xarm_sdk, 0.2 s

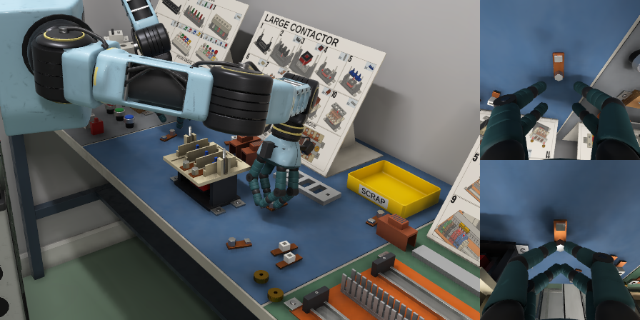R 430 -214 38, -29 -13 -95, 39 -92 0, 7, tips 19 -11 130, 19 12 131, -19 7 128, -19 -5 128. L 355 212 49, 26 17 -95, -53 85 0, 38, tips 19 27 131, 19 -27 131, -19 -27 131, -19 27 131. Base. Camera 9 -1178 681, 31 83 -47, 94 -34 3
right.set_servo_cartesian([429.7, -214.1, 38.3, 179.7, 18.2, 22.7])
right.set_gripper_position(55)
right.move_thumb(18.7, -11.0, 130.1)
right.move_index(18.6, 12.4, 131.0)
right.move_middle(-18.6, 6.8, 128.1)
right.move_ring(-18.6, -4.7, 128.0)
left.set_servo_cartesian([354.8, 211.9, 48.9, 179.8, 18.1, -147.9])
left.set_gripper_position(291)
left.move_thumb(18.8, 27.1, 131.1)
left.move_index(18.6, -27.3, 131.0)
left.move_middle(-18.6, -27.1, 130.8)
left.move_ring(-18.6, 27.5, 131.3)
base.move(0.0, 0.0, 0.0)

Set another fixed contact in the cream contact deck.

right.set_servo_cartesian([422.0, -207.0, 105.2, 179.7, 17.9, 22.7])
right.set_gripper_position(0)
right.move_thumb(18.8, -0.9, 126.4)
right.move_index(18.6, -4.1, 123.5)
right.move_middle(-18.6, -1.3, 124.4)
right.move_ring(-18.6, 3.7, 124.3)
left.set_servo_cartesian([354.6, 211.9, 49.0, 179.8, 18.1, -147.9])
left.set_gripper_position(289)
left.move_index(18.6, -27.6, 131.0)
left.move_middle(-18.6, -27.3, 130.8)
left.move_ring(-18.6, 27.4, 131.4)
